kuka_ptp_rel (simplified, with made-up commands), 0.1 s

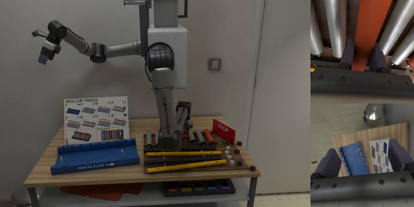R joints 77 18 -52 90 48 -107 52, 635 -90 540, 50 0 -87, 0 -100 0, 94. L joints -4 5 -110 105 -6 -101 20, -108 -66 65, 0 0 -100, -100 -1 0, 30. Torso joints 521. Base. Camera 95 1270 810, -2 -93 -37, -100 4 -3

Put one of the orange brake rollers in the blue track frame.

R: PTP_REL {A1 0.02, A2 -0.04, A3 0.00, A4 -0.06, A5 -0.01, A6 0.03, A7 -0.01}
L: PTP_REL {A1 1.12, A2 0.81, A3 1.03, A4 2.53, A5 0.87, A6 -1.34, A7 -0.98}
L: GRIP(24.8)
